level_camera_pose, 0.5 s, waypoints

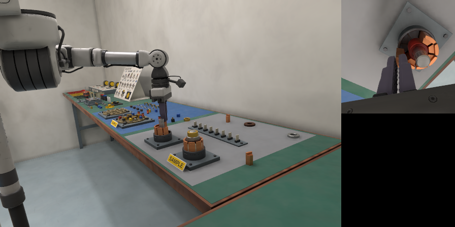R -44 218 864, 0 100 0, -25 -1 -97, 5. Base. Camera 305, -2 23 97, 100 8 0
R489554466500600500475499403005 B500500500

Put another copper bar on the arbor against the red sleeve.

R489555464500600500475499403000
